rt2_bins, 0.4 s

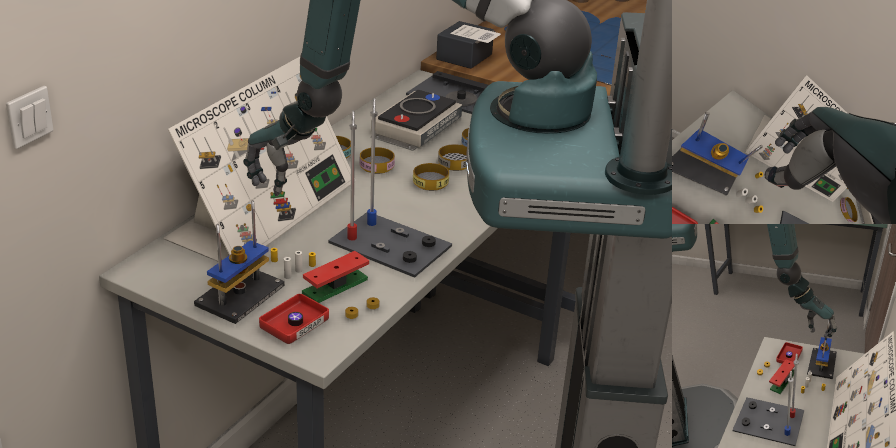R 510 -301 223, 2 1 -100, 80 -60 1, 34, tips 15 23 125, 24 71 126, 6 71 126. Base. Camera 172 1423 1220, 10 -84 -53, -99 -12 0

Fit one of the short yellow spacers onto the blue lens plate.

0 90 91 77 127 130 107 166 128 128 128 128 128 128 128 128 128 128 128 128
